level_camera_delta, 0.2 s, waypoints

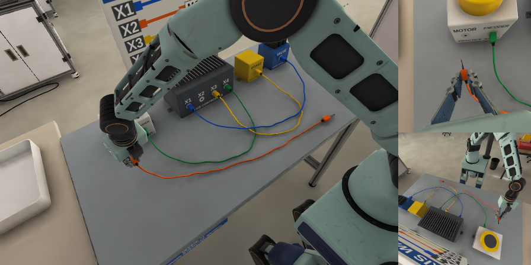R -268 572 388, -23 94 23, 70 0 72, 17. Base. Camera 651, -7 76 65, 100 9 0

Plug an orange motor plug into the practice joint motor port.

R481507525501514501483 B501500500
